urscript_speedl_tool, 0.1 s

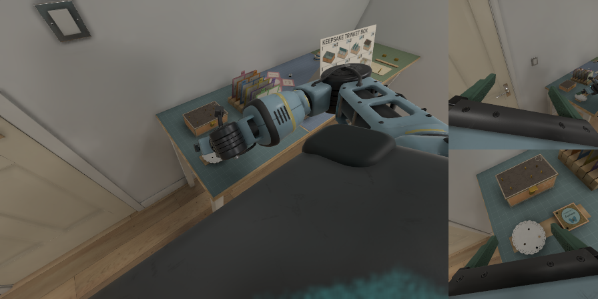R -41 440 366, -24 76 60, 93 0 37, 110. L -492 -18 -121, -9 7 99, 92 39 6, 110. Base. Head -34 53. Camera 533, 0 80 61, 100 0 0

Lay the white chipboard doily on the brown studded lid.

speedl(in_tool([-0.088, -0.003, -0.023, -0.27, -0.09, 0.27]), a=5) # right
rq_move(1) # right
speedl(in_tool([0.000, 0.000, 0.000, 0.00, 0.00, 0.00]), a=5) # left
rq_move(0) # left
set_base([0.000, 0.000, 0.00])
set_head([0.00, 0.00])
